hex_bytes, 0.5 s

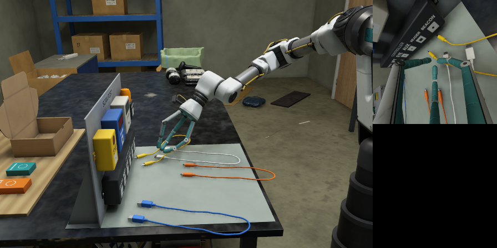R -92 490 1041, -61 71 -36, 61 70 36, 17, tips 0 -18 199, 11 7 200, -11 7 200. Camera 541, -1 36 93, 100 2 0

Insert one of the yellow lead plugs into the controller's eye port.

7F67CE8EC8007FF7FFE77800800800800800800800800800
